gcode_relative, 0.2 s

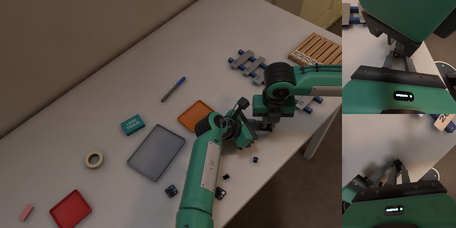R 630 -258 39, -1 0 -100, -71 -71 1, 13. L 640 -240 19, -26 -77 -58, -95 32 1, 31. Camera 360 204 870, 51 -26 -82, -62 -77 -13

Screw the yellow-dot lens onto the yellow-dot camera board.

T1 G91 G1 X-0.1 Y0.4 Z0.0 A-0.3 B-0.3 C-25.7 S12.4
T2 G91 G1 X0.0 Y0.0 Z0.0 A0.0 B0.0 C0.0 S22.8
